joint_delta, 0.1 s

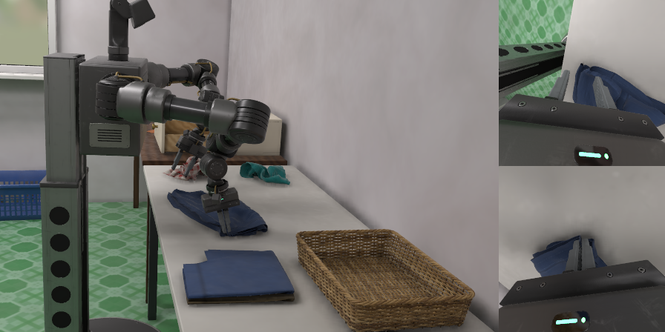R joints 88 20 -121 128 -67 -34 98, 404 -167 30, 24 2 -97, -97 -10 -24, 3. L joints 95 48 -119 138 -64 10 98, 258 270 101, -43 -13 -90, 88 17 -44, 45. Torso joints 711. Base. Camera 246 -1867 666, 12 96 -24, 99 -11 6

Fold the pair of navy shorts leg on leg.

R500500500500500500500501 L501498500500497499492500 B500500500
